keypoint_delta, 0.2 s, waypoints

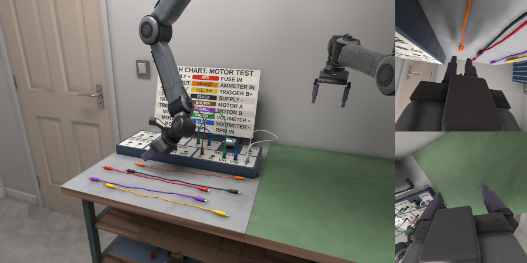R 511 231 979, -1 100 1, 86 2 -51, 94. L -193 437 912, -70 67 26, -35 0 -94, 22. Base. Camera 1353, 0 34 94, 100 -1 0

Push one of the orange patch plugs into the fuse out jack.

R500500500 L500503501500500499500500499 B500500500
